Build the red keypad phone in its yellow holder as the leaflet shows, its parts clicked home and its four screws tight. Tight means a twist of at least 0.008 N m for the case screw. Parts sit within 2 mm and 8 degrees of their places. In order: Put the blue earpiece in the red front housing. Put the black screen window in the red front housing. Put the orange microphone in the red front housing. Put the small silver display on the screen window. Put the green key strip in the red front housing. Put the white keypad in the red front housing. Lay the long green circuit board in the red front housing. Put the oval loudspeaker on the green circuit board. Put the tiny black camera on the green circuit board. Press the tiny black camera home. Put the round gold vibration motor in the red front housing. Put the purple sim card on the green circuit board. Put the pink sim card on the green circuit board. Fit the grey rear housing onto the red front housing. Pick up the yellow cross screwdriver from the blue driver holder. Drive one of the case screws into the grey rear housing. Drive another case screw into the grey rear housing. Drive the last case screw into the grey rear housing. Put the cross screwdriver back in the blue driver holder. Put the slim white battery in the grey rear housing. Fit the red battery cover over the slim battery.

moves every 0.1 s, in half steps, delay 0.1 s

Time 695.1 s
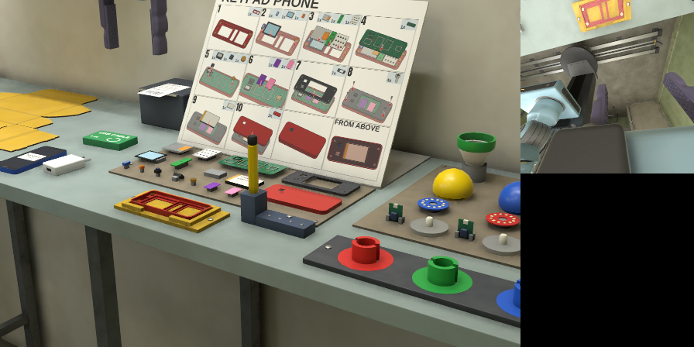C520 R450543490501600500581499441072e371470486

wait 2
R498500502 B500499500
R496500502 B500498500
R496500504 B500497500
R494500504 B500497500
R492500506 B500496500
R492500506 B500495500
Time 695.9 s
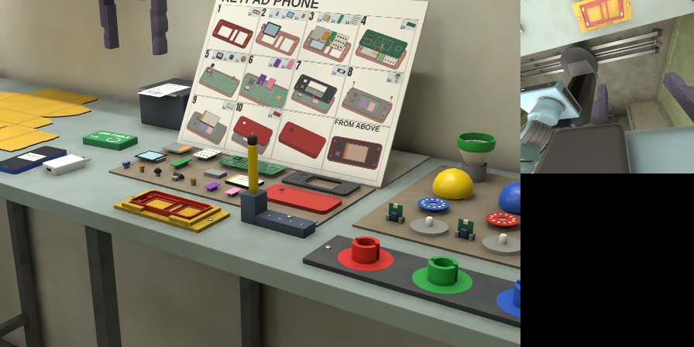C520 R450543490501600500581499441072e371469486

R492500506 B500494500
R490500506 B500493500
R486500508 B500492500
R486500508 B500492500
R486500510 B500491500
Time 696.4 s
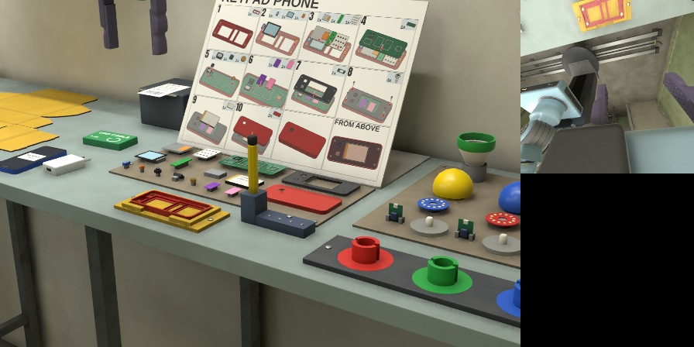C520 R450543490501600500581499441072e371468485

R484500512 B500490500
R484500512 B500489500
R482500512 B500489500
R480500513 B500489500
R480498515 B500488500
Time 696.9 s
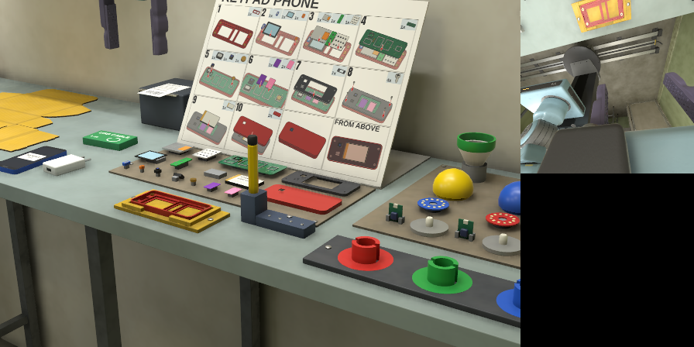C520 R450543490501600500581499441072e372466483

R478500515 B500487500
R478500517 B500486500
R478500515 B500486500
R476500517 B500485500
R476500517 B500485500
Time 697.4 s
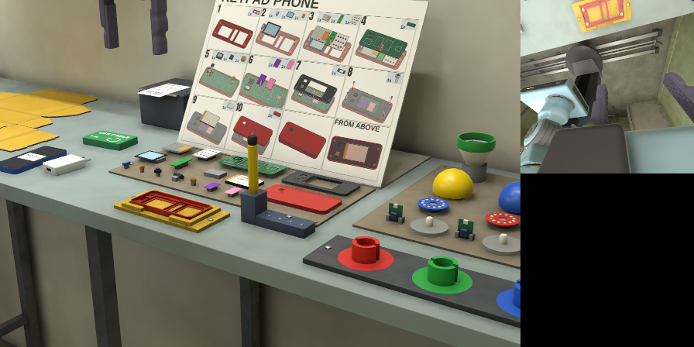C520 R450543490501600500581499441072e373464481

R476500517 B500484500
R472500519 B500484500
R474500519 B500484500
R472500519 B500484500
R474500519 B500483499
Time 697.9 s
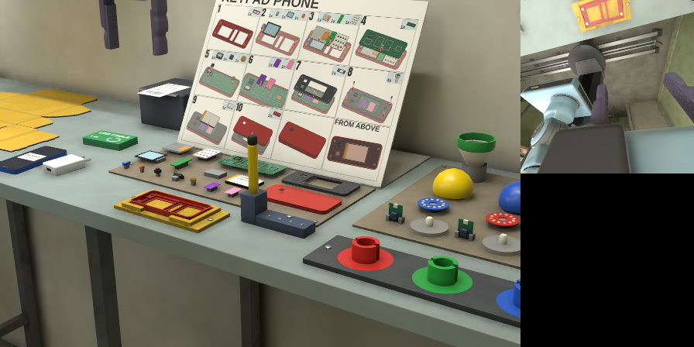C520 R450543490501600500581499441072e374462478

R472500519 B500482499
R474500519 B500483500
R471500521 B500483500
R471498521 B500483500
R472500519 B500482500
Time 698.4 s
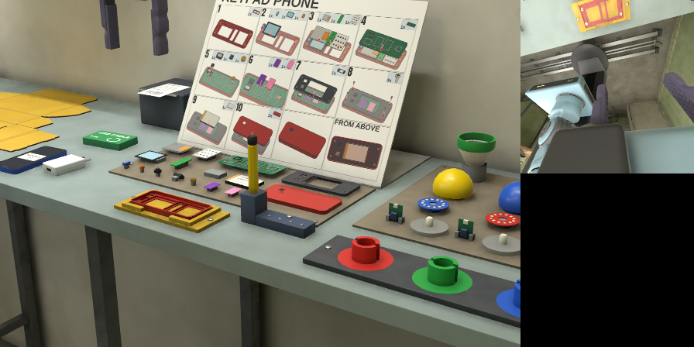C520 R450543490501600500581499441072e376461475

R474500519 B500483500
R473500521 B500483500
R472500519 B500483500
R472500519 B500483500
R472500519 B500483500
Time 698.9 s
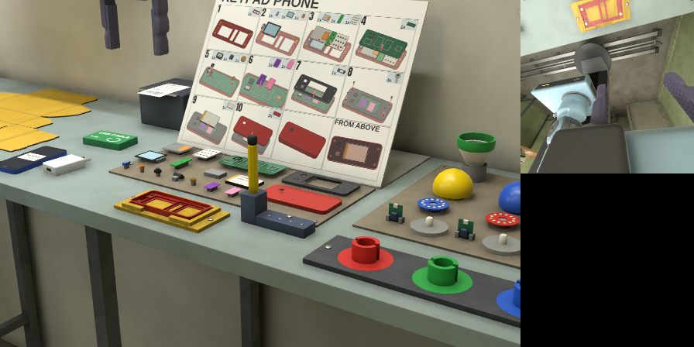C520 R450543489501600500581499441072e377459471

R472500519 B500483500
R474500519 B500483500
R474500519 B500483500
R476500519 B500484500
R474500519 B500485500
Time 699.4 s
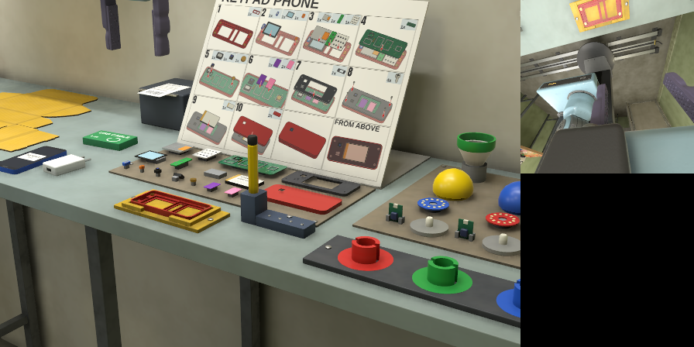C520 R451543489501600500581499441072e380458466

R476500517 B500485500
R476498517 B500485500
R478500515 B500486500
R478500515 B500487500
R478500515 B500487500
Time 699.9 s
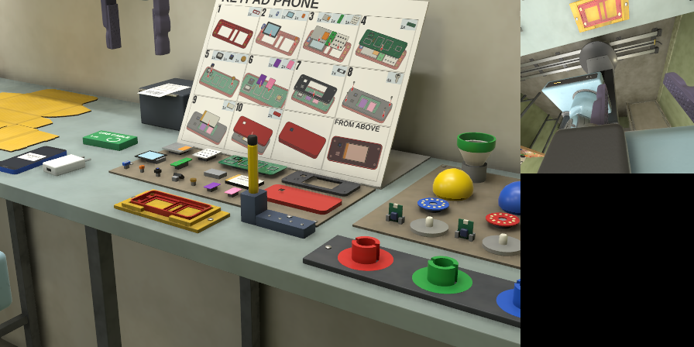C520 R451543489501600500581499441072e381458463

R480500515 B500487500
R482500514 B500488500
R482500512 B500489500
R482500512 B500490500
R484500510 B500490500
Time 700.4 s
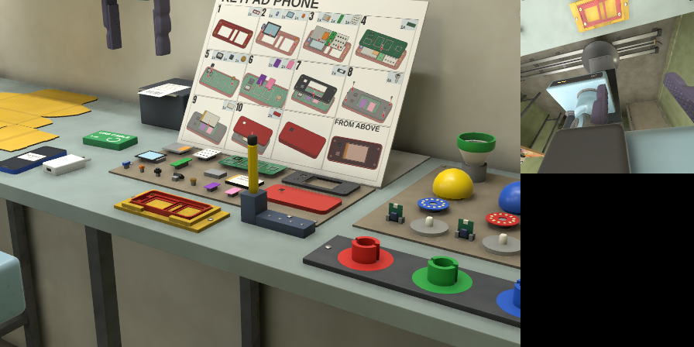C520 R451543489501600500581499441072e383458459

R486500510 B500491500
R486500508 B500491500
R488500508 B500492500
R488500508 B500493500
R490500506 B500494500
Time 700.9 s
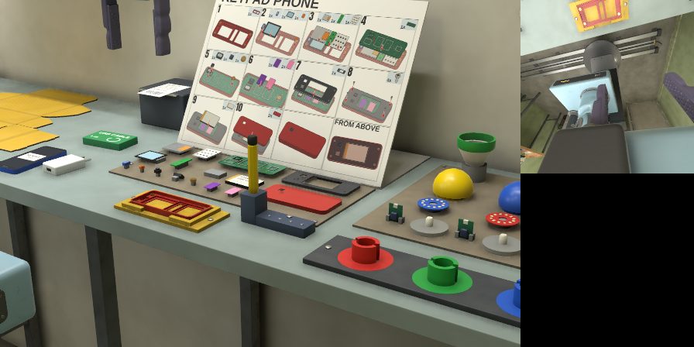C520 R451543489501600500581499441072e384458456

R492500506 B500495500
R494500506 B500496500
R494500504 B500497500
R494500502 B500497500
hold
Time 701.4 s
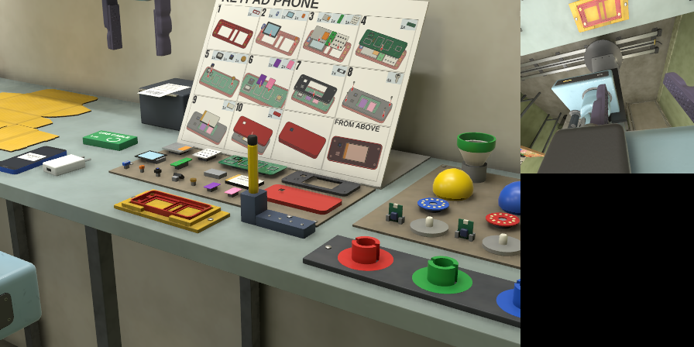C520 R451543489501600500581499441072e385458455

R500500502
hold
hold
hold
R496500518500514500500
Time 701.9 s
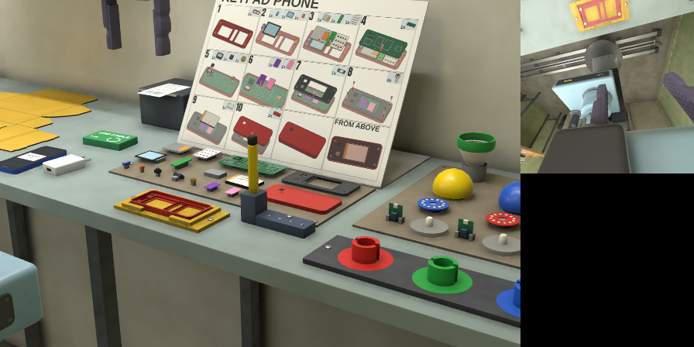C520 R451543489501600500581499441072e385458455

R493502540500528500500
R490506562500542500500
R488508576500554500500
R486512580500558500500
R486516578500558500500
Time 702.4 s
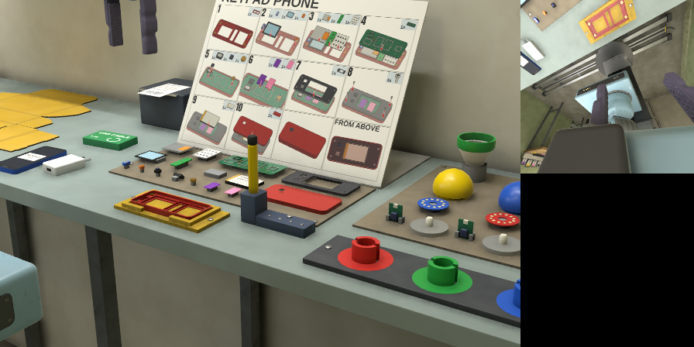C520 R449544501501600500560500420072e390458456

R486518580500558500460
R486522582500560500460
R486528582500560500460e555514541
R486536584500560500461
R486542584500560500500
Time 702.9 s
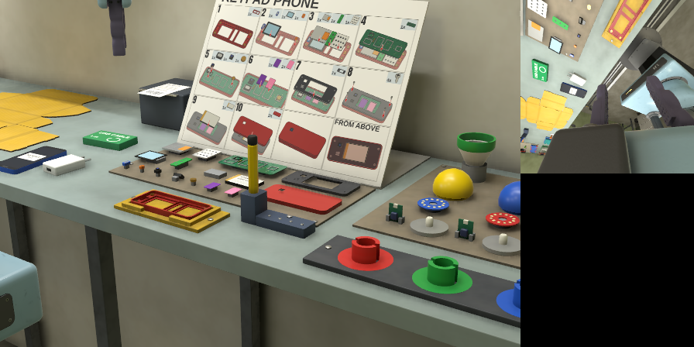C520 R445550523501600500509500400043e406461463

R488550580500560502500
R486562580502560500500
R488576572502554500500
R490586560500544500500
R493590542500532500500
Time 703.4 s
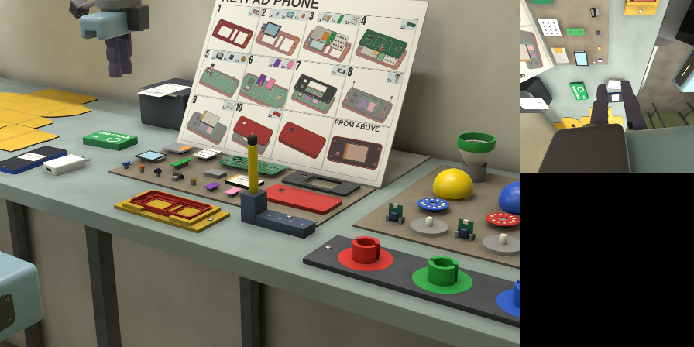C520 R441565546500600500457500410018e419469482

R497586526500522500500
R498572512502512500500
R500556504
R500534500
R500520500500500500500
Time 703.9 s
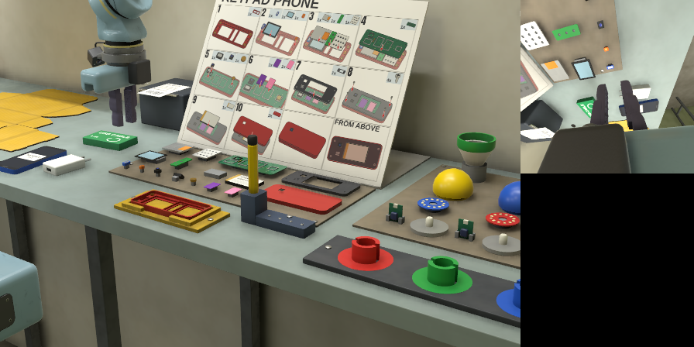C520 R440587553499600501441500419018e426479497

R500510500
R500504500
hold
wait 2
R500502502
R500518504500500498500
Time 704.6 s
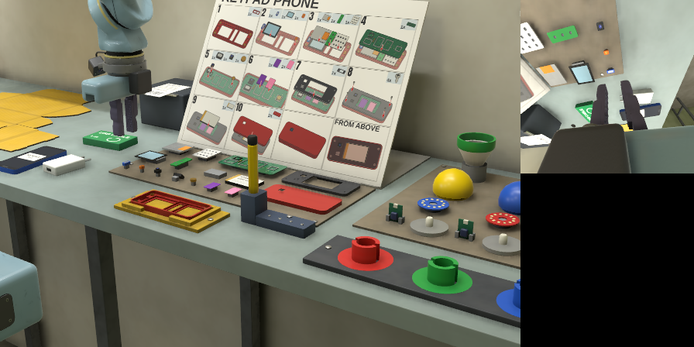C520 R440589553499600501441500419018e427479498

R500534506
R500536504e514518518
R502528500
R500518498
R498510500
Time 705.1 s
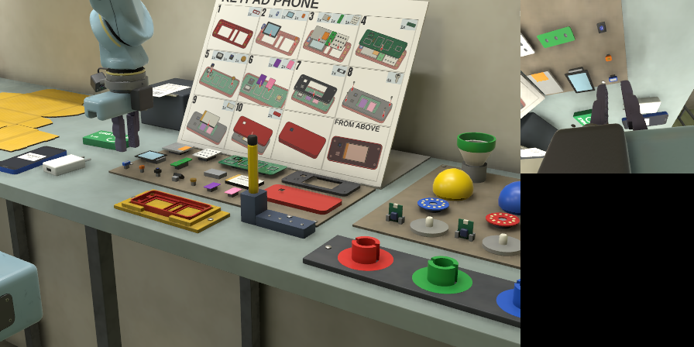C520 R441597554500600500441500419018e429483502

R500504500
hold
hold
R500516500502498500500
R500528500
R500526500
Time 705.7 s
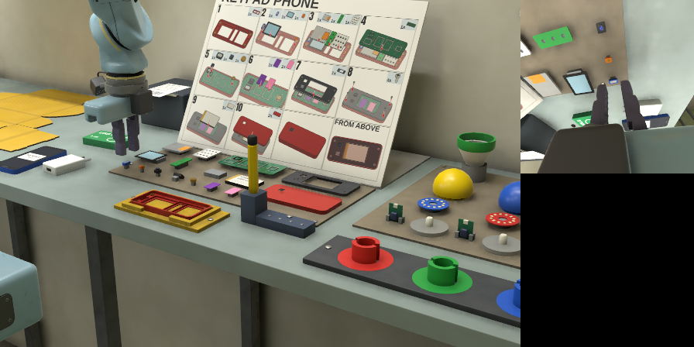C520 R440599554500600501441501419018e430484503

R500514500
R500506500
hold
hold
R500500500500500500495
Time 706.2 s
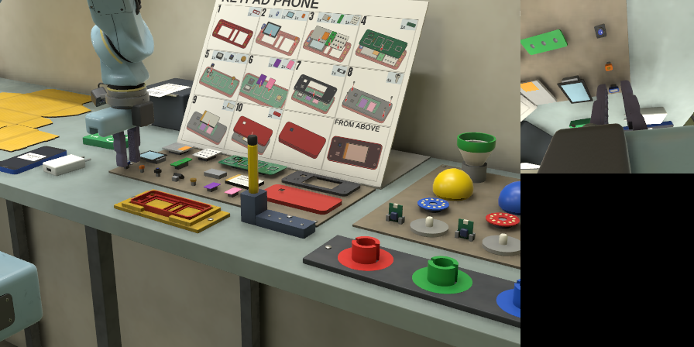C520 R441603554500600501442501419018e431486505

hold
hold
hold
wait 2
R500490500
R502480496
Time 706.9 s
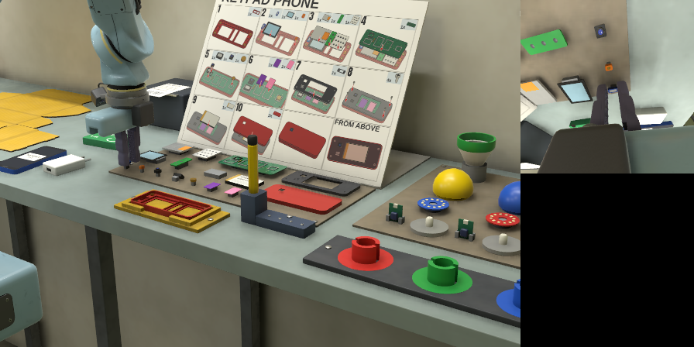C520 R441602554500600501442501419014e430486505

R507472476
R515472454
R522478429
R530486413
R532492405
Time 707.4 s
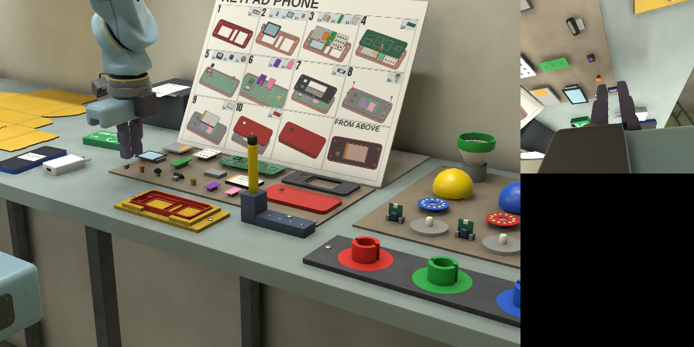C520 R444596542500600501442501419014e430480497

R530498407e517480442
R528504413
R526508423
R519514442
R513516462
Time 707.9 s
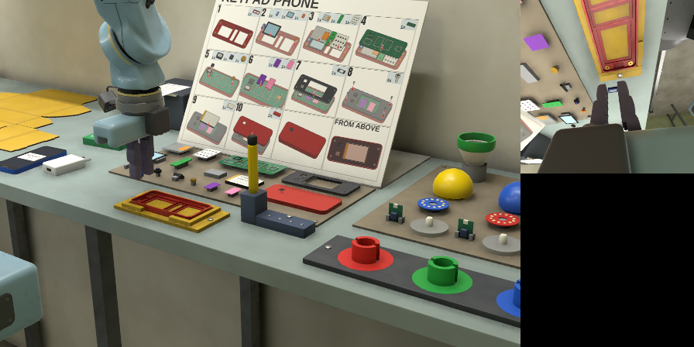C520 R452597517500600502442501419014e434475481

R508516482
R502512494
R498508500
R500504500
hold
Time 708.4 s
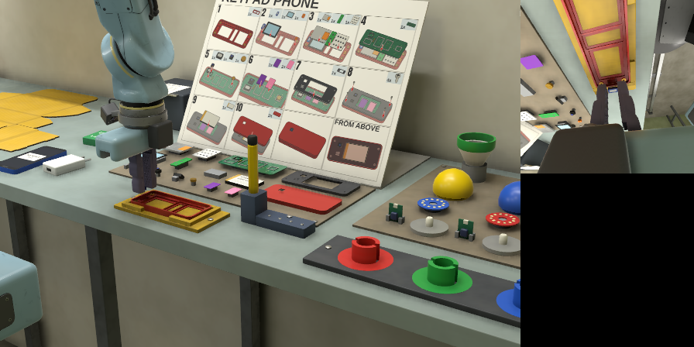C520 R453600515500600501442501419014e436476482

hold
R504506498
R506510496
R504512496
R500512498
hold
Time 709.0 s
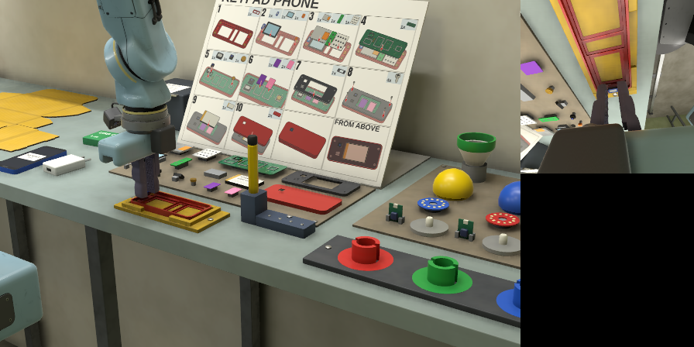C520 R454602514500600501442501419014e437478483

hold
R500500500
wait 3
R500502500
R500504500
hold
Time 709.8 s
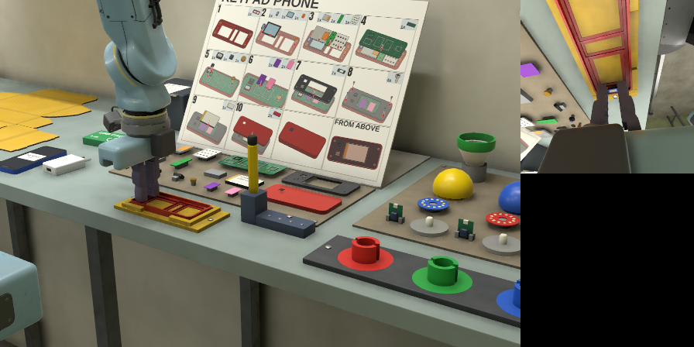C520 R454603514500600501442501419014e438478484

R500502500500500500503
hold
hold
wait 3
R502500500
R502496502
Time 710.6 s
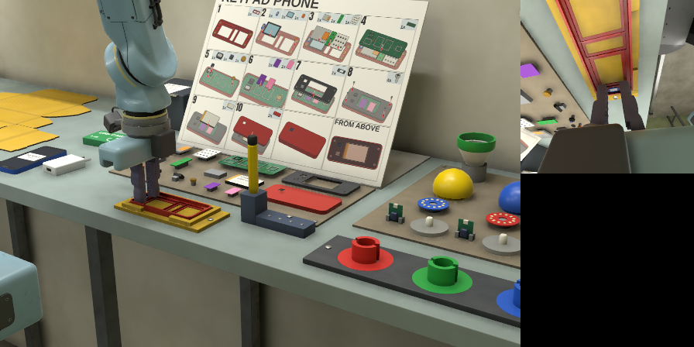C520 R454603514500600501442501419016e438478484

R502488502
R500480506
R499474524
R497470548
R494474574500502500500
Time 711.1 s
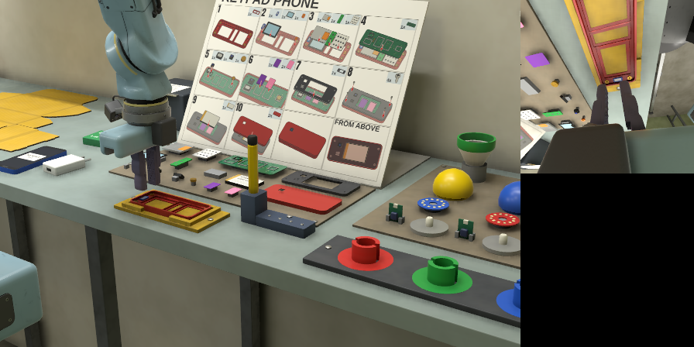C520 R454598518500600501442501419017e436476482

R490482592500502500526
R491488602e499522546
R491492604500502500500e503526550
R493498602e501530556
R491502602e499534558
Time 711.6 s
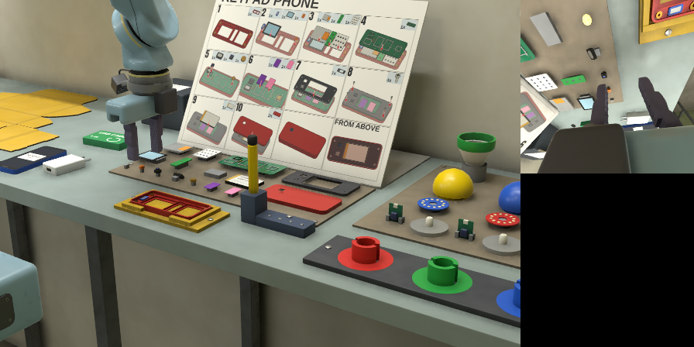C520 R452594544500600501440501420043e434480492

R490504596e499536556
R494508584500502500500e499536550
R496512566e499532544
R495516544e501526532
R499512522
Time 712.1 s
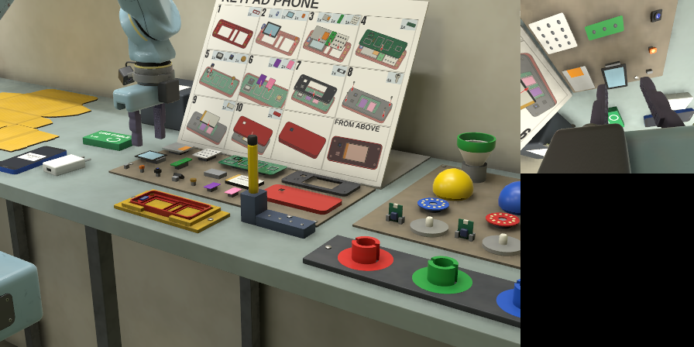C520 R450596566500600500439500420043e434490507

R500512506
R500508500
hold
hold
hold
R500514500
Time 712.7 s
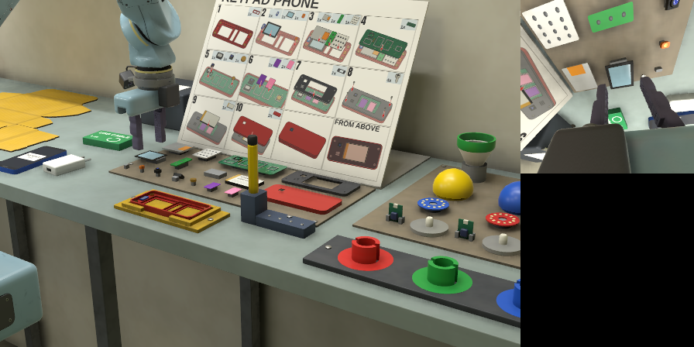C520 R450599568500600501439500420043e435492510

R502528500
R502526500
R500516498
hold
R500502500
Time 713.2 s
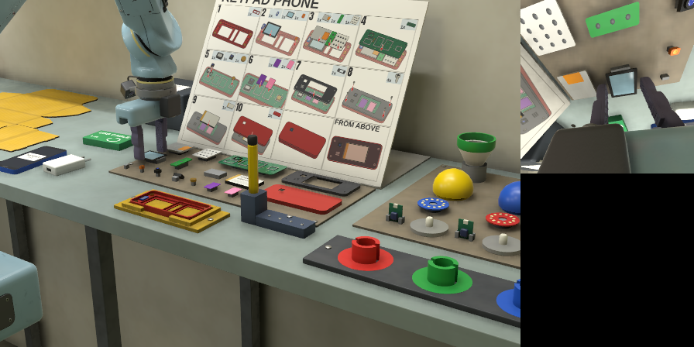C520 R450603567500600501439501420043e436495512

hold
R500500500500500500494
hold
hold
hold
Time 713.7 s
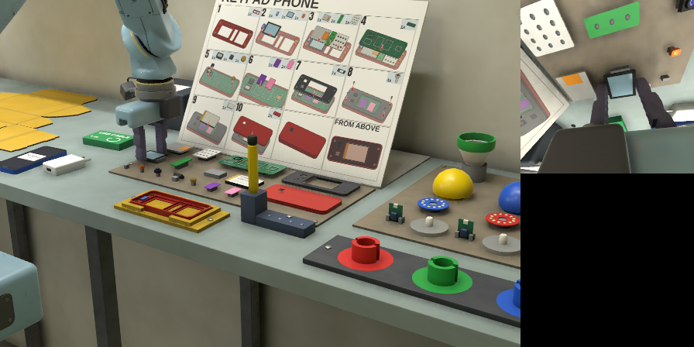C520 R450604567500600501439501420037e436495512

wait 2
R500490500
R500478494
R505474472
R511476448
R514480422500498500500
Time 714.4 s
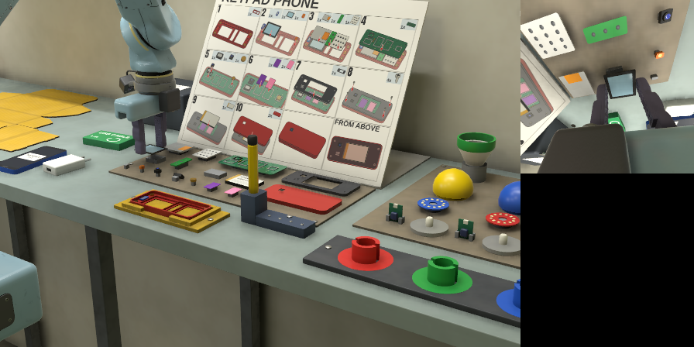C520 R451599563500600501439501420037e435492509

R516486408
R517492400e510466436
R519496395
R519500397500498500500
R518502402
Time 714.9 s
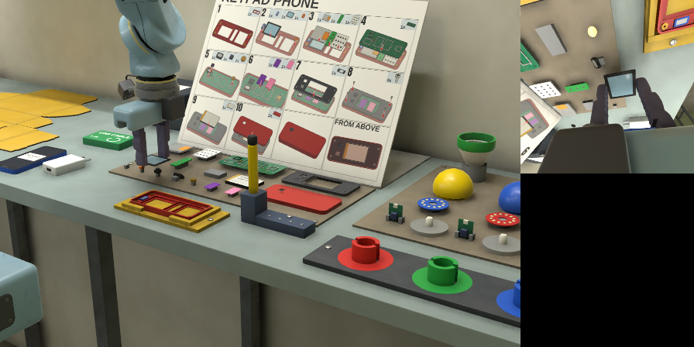C520 R455597537500600501440501420037e436482492

R516504408
R516508416
R510514438
R509516456
R503514480
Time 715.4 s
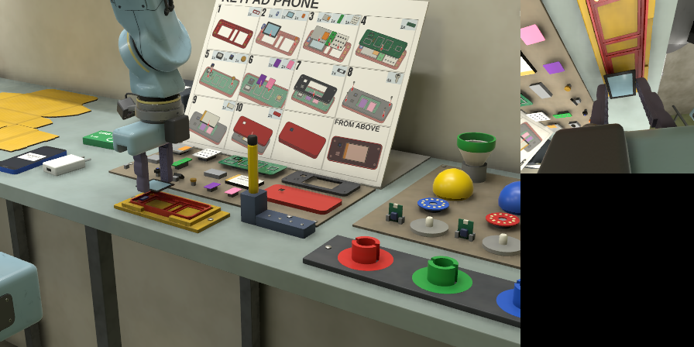C520 R459599516500600501441501419037e438477481

R502512494
hold
R500504500
hold
R500500500500498500500
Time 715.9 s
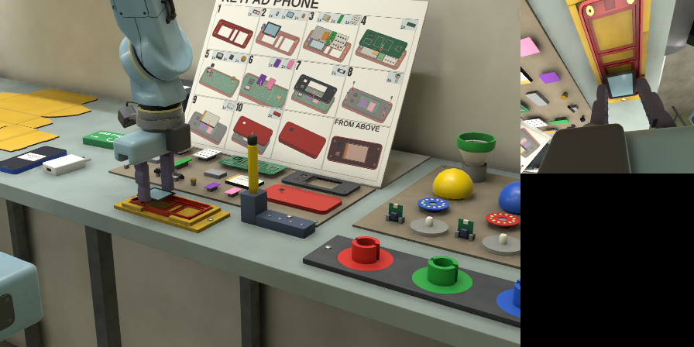C520 R459601514500600501441501419037e439478481

hold
R500500500
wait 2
R502504496498500500500
R504506494
R504506498
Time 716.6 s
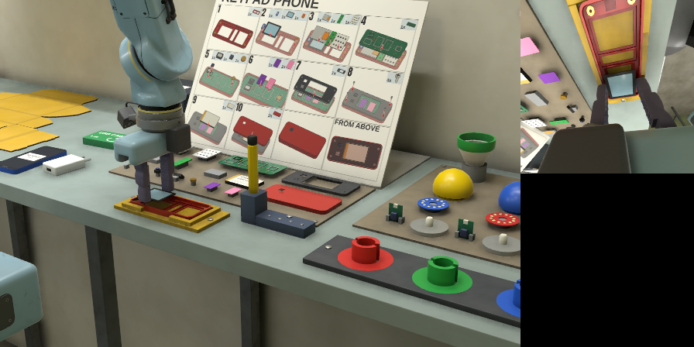C520 R460601514500600501442501419037e439478481

hold
hold
hold
hold
R502498502
R504496504502502500500
